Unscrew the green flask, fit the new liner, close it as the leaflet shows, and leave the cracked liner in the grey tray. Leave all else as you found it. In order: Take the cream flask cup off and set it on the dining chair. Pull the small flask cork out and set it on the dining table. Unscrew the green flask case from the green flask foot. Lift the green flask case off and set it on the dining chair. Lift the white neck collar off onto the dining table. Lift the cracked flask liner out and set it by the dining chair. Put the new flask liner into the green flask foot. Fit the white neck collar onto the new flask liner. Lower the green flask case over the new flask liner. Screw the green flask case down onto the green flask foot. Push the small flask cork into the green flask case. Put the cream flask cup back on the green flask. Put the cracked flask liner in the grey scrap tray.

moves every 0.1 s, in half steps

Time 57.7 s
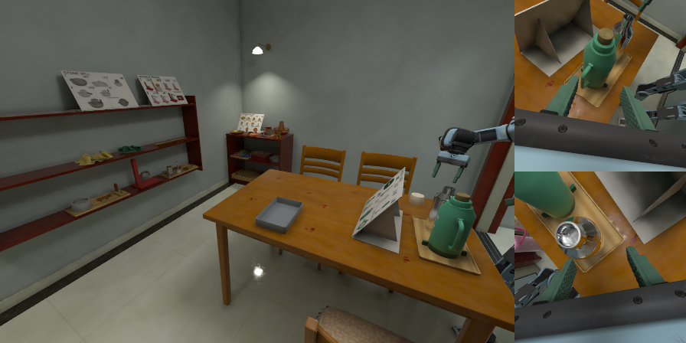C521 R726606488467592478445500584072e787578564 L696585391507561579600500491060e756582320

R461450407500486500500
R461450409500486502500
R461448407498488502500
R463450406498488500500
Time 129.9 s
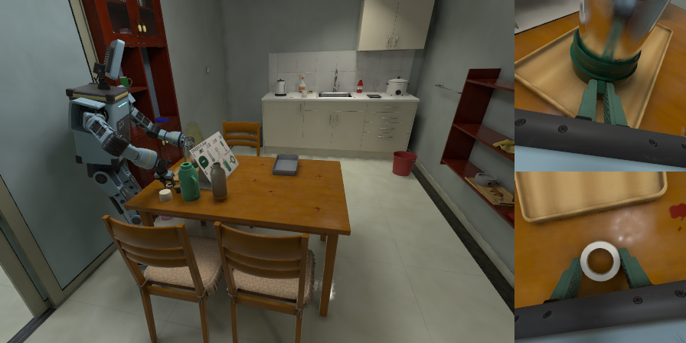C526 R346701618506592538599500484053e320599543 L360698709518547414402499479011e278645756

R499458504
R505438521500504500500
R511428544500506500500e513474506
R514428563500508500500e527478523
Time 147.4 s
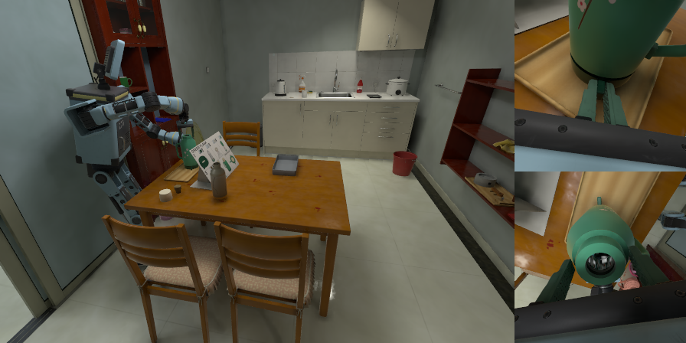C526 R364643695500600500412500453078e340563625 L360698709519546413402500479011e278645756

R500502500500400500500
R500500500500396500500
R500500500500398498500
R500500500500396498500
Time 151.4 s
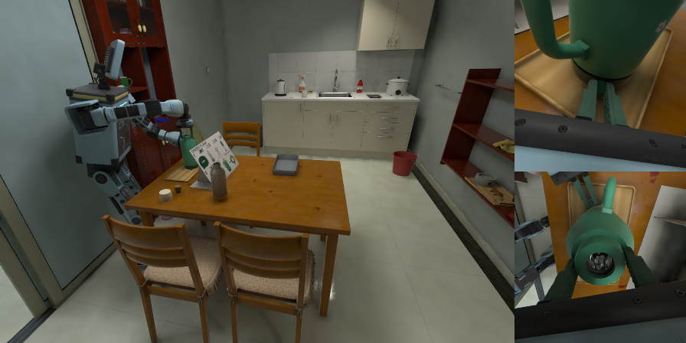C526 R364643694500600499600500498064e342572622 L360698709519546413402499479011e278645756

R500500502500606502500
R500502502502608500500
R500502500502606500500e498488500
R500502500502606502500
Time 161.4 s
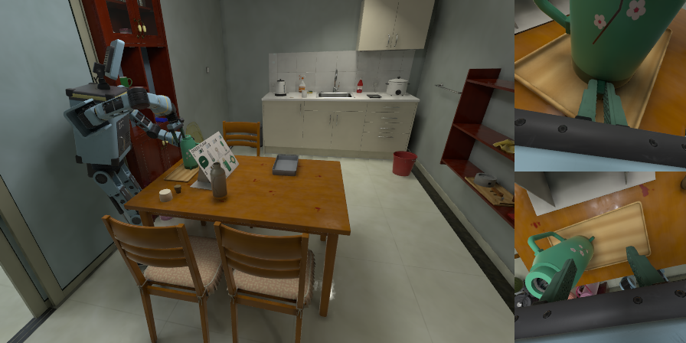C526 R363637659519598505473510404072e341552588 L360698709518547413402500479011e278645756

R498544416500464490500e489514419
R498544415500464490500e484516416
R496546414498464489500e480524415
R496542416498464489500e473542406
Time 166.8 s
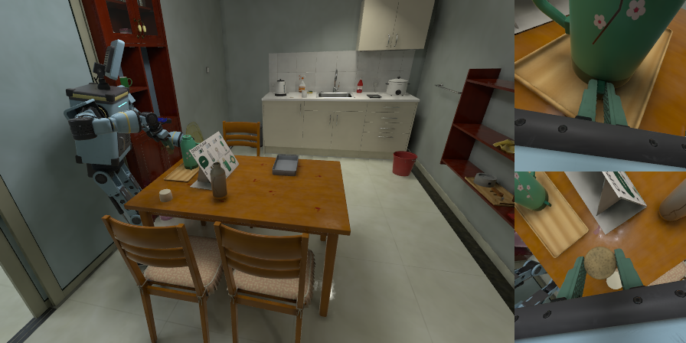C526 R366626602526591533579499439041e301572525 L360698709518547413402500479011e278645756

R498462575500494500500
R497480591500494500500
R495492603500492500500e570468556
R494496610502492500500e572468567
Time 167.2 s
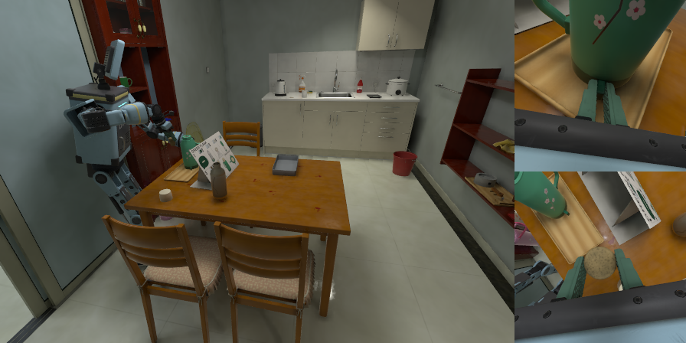C526 R365620621524591534582499443041e315566535 L360698709518547413402500479011e278645756

R493498612502494500500e571474575
R494502610500494500500e568480580
R493500612500494498500e564482588
R493500612502492500500e558484591
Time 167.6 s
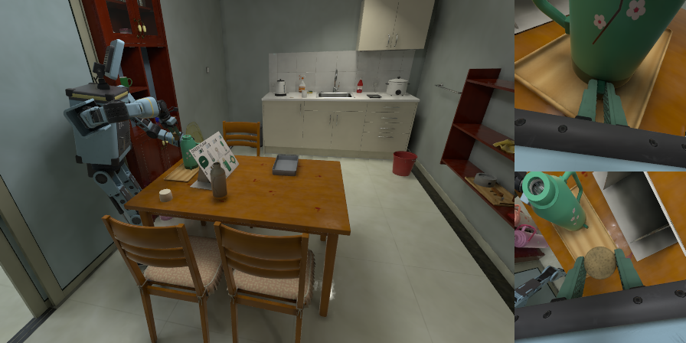C526 R363620646523591535585499447041e330560553 L360698709518547413402500479011e278645756

R494500610502492500500
R494498610500494498500
R494498610500494498500
R494500610502494500500e530494602
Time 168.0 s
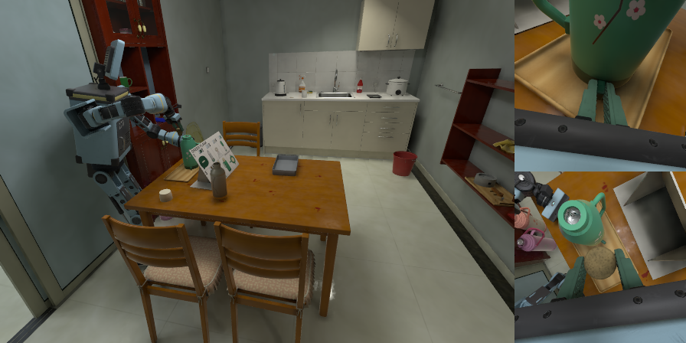C526 R362620671521591536588499452041e340559575 L360698709518547413402500479011e278645756

R493506600502494500500
R494514584500494500500
R498524550
R499530516
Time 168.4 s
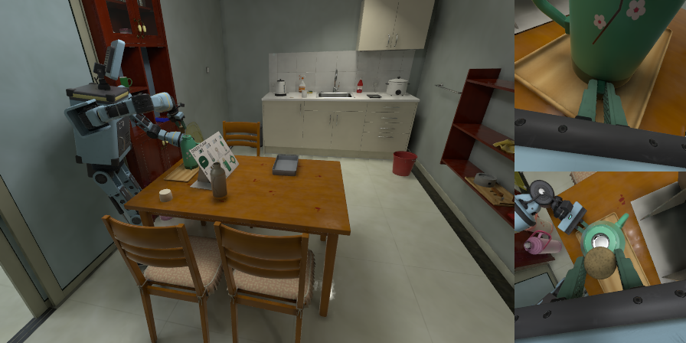C526 R361623689519591537589500455041e344560592 L360698709518547413402500479011e278645756

R500522500
hold
hold
hold
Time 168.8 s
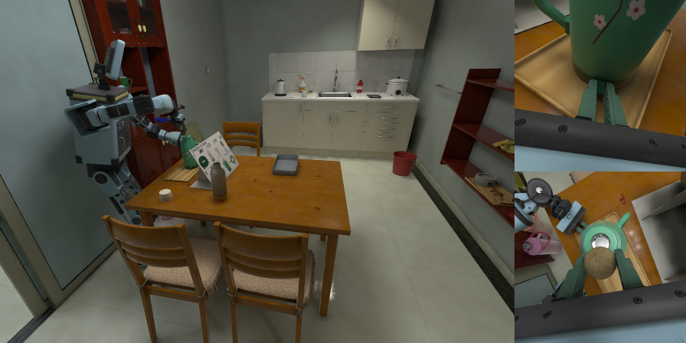C526 R361626689519591537589500455041e344562593 L360698709518547413402500479011e278645756

R505504507
R510508516
R513512529
R515514533
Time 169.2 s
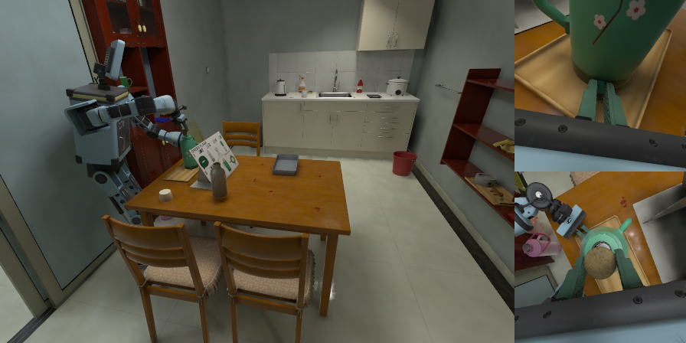C526 R363628693519591537589500455041e344563596 L360698709518547413402500479011e278645756

R510522524
R507528509
R502532502
R500530500
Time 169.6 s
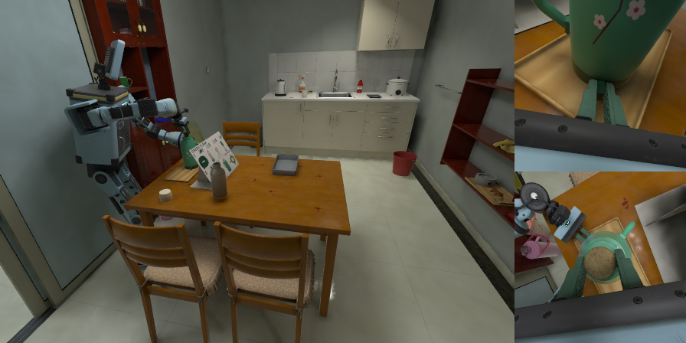C526 R364634696519591537589500455041e345567600 L360698709518547413402500479011e278645756

R500526500
R500520500
R500518500
R500518498
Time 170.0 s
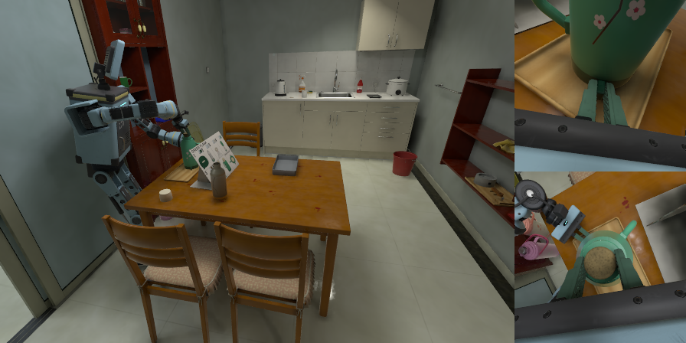C526 R364637696520590538589499455041e345569600 L360698709518547413402499479011e278645756

R500522498
R500524498
hold
hold
R500520500
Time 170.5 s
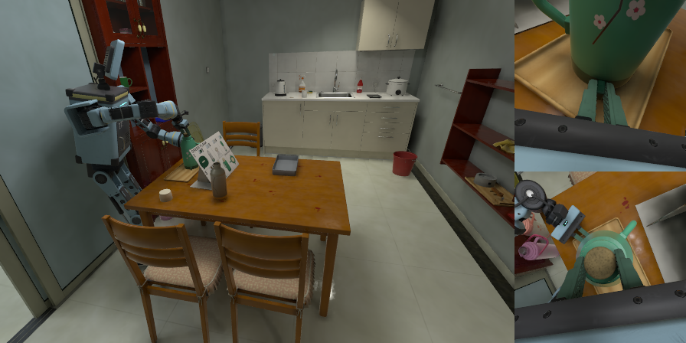C526 R364638696520590538589499455041e345569600 L360698709518547413402499479011e278645756

R500514500e499498504
R500506498
R500498500
R500494500
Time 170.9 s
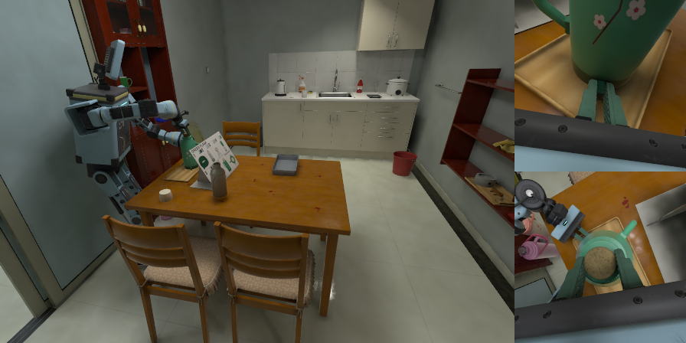C526 R364637696519591538589499455041e345568600 L360698709518547413402499479011e278645756

R500492500
R500490500
hold
hold
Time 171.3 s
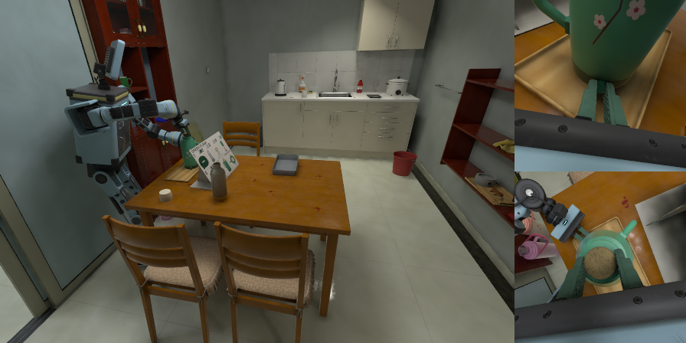C526 R364637696519591537589499455041e345568601 L360697709518546413402500479011e278645756

hold
R498500498
R498504498500500500522
hold
hold
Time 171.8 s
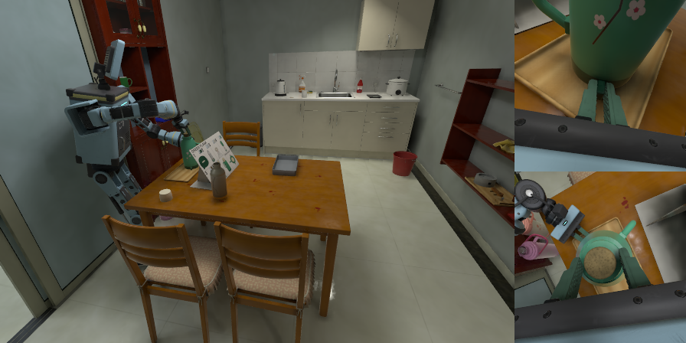C526 R364637696520591538589499455059e345568600 L360698709519547414402500479011e278645756

hold
R498500498500500502509
R495482491
R491462480
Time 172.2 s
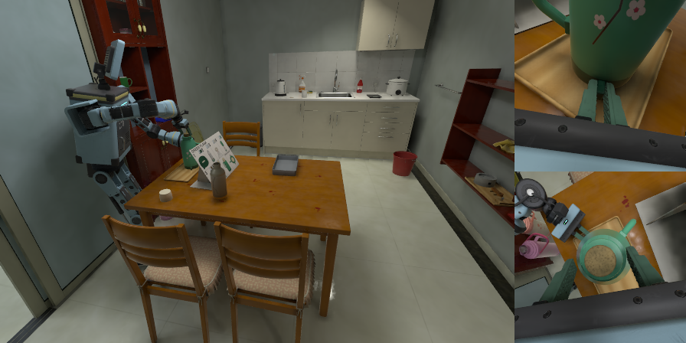C526 R364635695519591537589500455072e345567599 L360698709519547414402500479011e278645756

R486454461500502500500
R483462442500504500530
R483492420500508500500
R484526404500512500500e486500415
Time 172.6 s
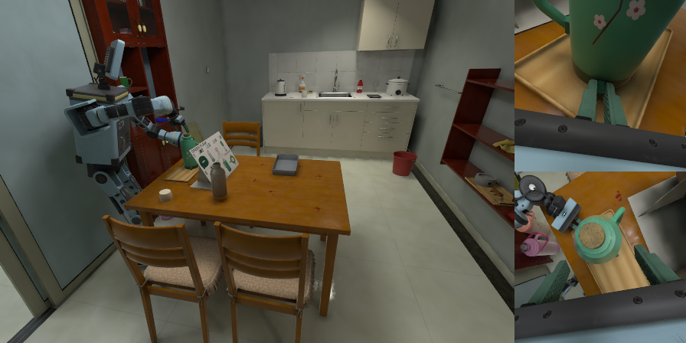C526 R361628682521591537588499452100e343562587 L360698709519547414402500479011e278645756

R485542398500514502500e482510414
R487542398500514502500e478516413
R487546398500514502500e474522413
R485544398498512500500e468524414
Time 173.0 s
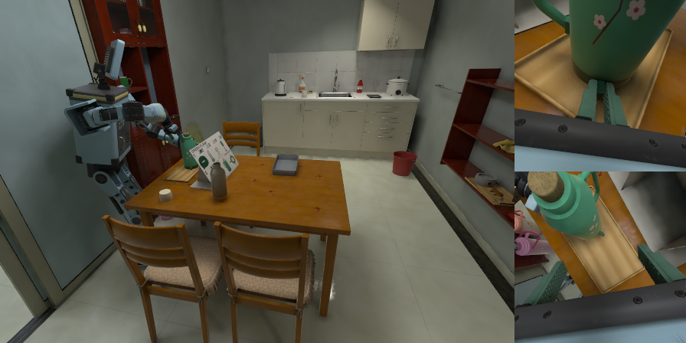C526 R357638660524591535582500443102e339566567 L360698709519547414402500479011e278645756

R485542398498512500500e460524414
R487542398500514500500e452524413
R485544396500514502500e445528416
R485544396498514502500e439528419
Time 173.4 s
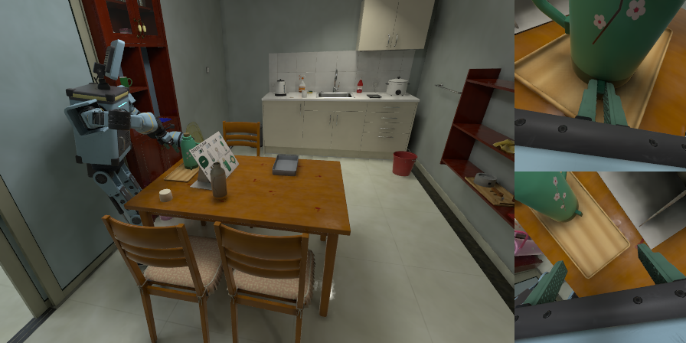C526 R354647637527591532576500435102e328571547 L360698709519547414402500479011e278645756

R487542398498514500500e432526424
R487542398500514500500e425524429
R485544398500514500500e418524432
R485542398500514500500e411530436
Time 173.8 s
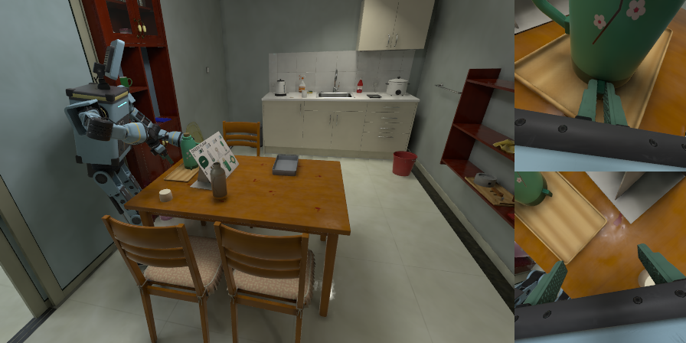C526 R351656614530591529569500427102e311577531 L360698709519547414402500479011e278645756

R485542398498512502500e410526444
R485544396498512502500
R487542396500514500500
R487544398500514500500
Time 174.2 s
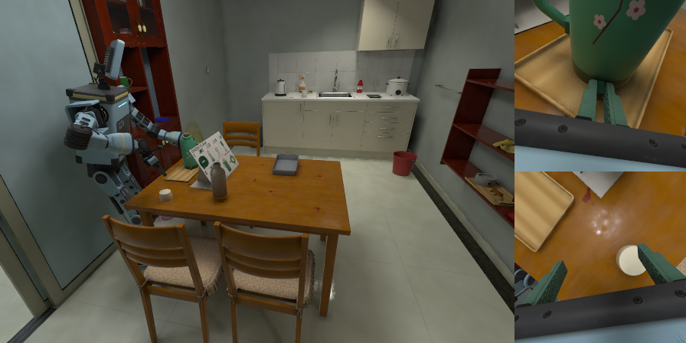C526 R347666592532591525561500421102e291582520 L360698709519547414402500479011e278645756

R488546405498514500500
R493548420498512500500
R506554454
R516554489500502500500
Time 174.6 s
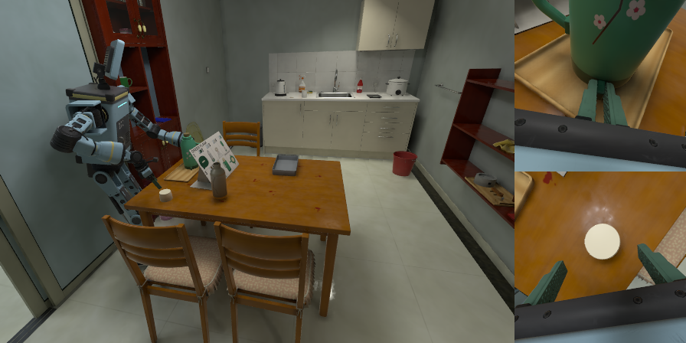C526 R346677575534591522555500416102e283583518 L360698709519547414402500479011e278645756

R512534504
R504512503
hold
hold
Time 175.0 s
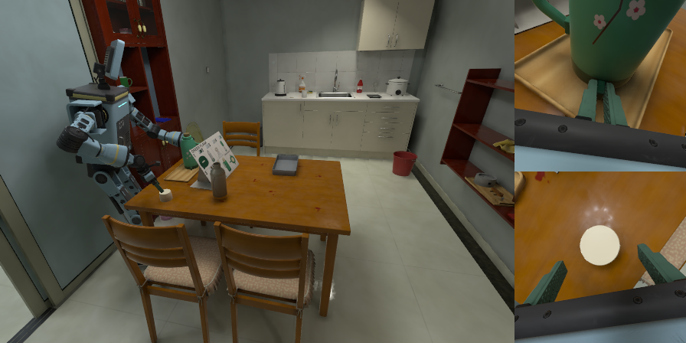C526 R348681576534591522554500416102e287584519 L360698709518547414402500479011e278645756

R504512503
R509526506
R515542509
R520552513e543526519
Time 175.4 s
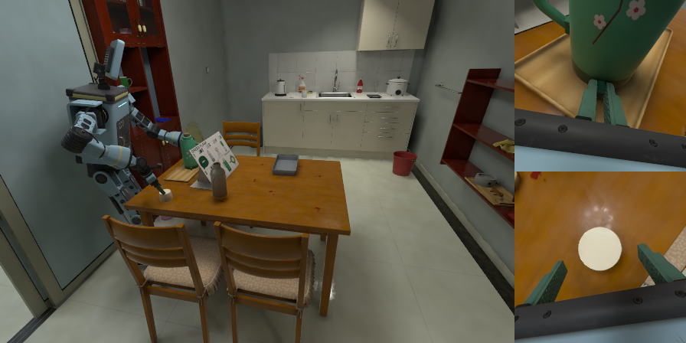C526 R350687577534591522554500416102e293585521 L360698709519547414402500479011e278645756

R518550513e537532520
R515542509
R515534507
R513530508
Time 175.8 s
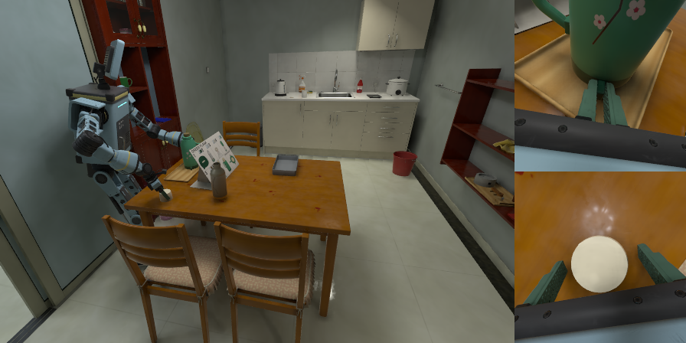C526 R353697579534591522554500416102e300591525 L360698709518547413402500479011e278645756

R507520505
R504512503
R502506500
hold
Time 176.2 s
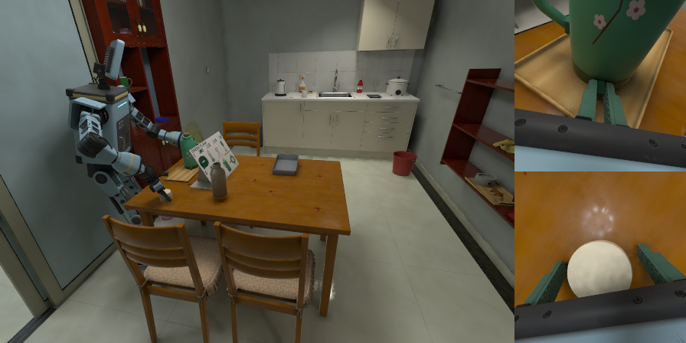C526 R354700580534591522554500416102e302593527 L360698709518547413402500479011e278645756

hold
R500500500500500500460
R500500500500500500460
R500500500500500500460
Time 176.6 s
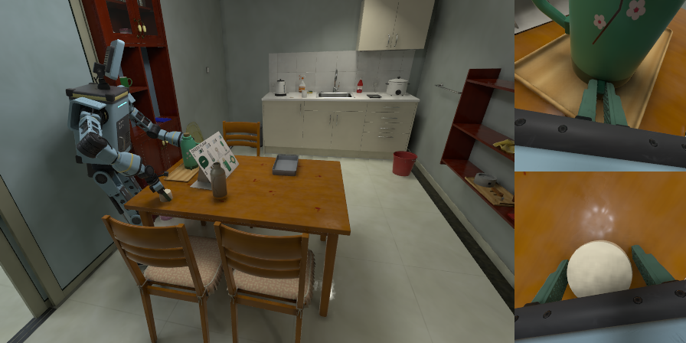C526 R355700580534591522554500416079e302593527 L360698709518547413402500479011e278645756

R500500500500500500464
hold
hold
R500496500
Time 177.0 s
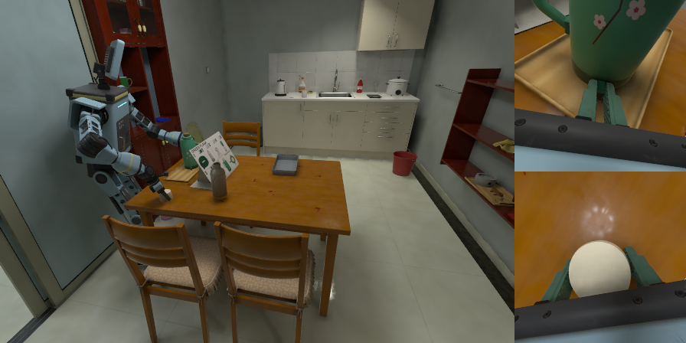C526 R355700580534591522554500416068e302593527 L360698709518547413402500479011e278645756

R500476500
R500452500
R500424502500498500500
R501406508500494500500
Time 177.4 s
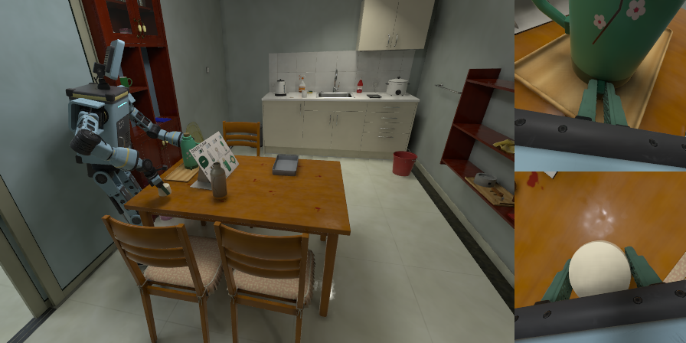C526 R355687580534591522555500417068e298589524 L360698709518547413402500479011e278645756

R501410531502490500500
R503422553500490502500
R508434574500490502500e530490513
R509442589500490500500e549492522
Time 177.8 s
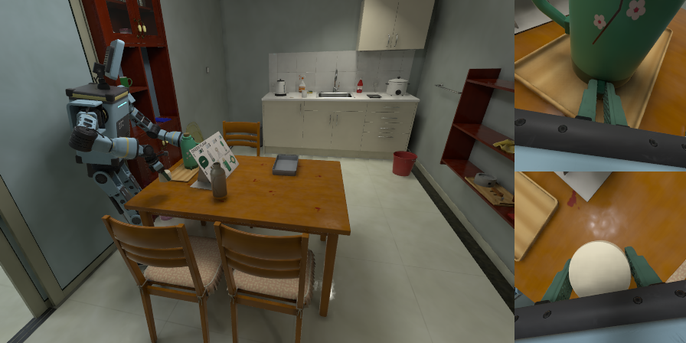C526 R356671593532591525562500421068e297584523 L360698709519547414402500479011e278645756

R510444595500490500500e558490528
R509446593500490500500e561490535
R509444593500490500500e564488541
R509444595500490500500e565486545
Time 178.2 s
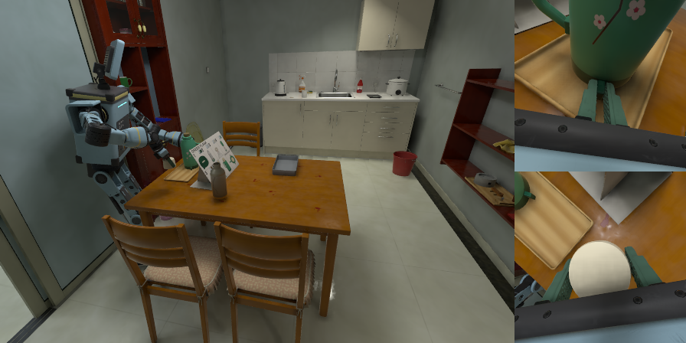C526 R358658614530591527567500426068e311582531 L360698709518547413402499479011e278645756

R509444593502490500500e564482551
R509444593502488500500
R509444593500490500500
R509444593500490500500
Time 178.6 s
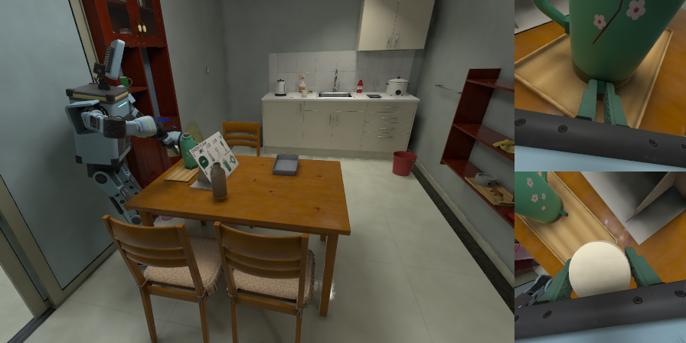C526 R360646635528591530573500432068e325578543 L360698709518547413402499479011e278645756

R509444595500490500500e555470572
R509444593500490500500e550466575
R509444591500490500500e542470576
R507446590500490500500e538472577
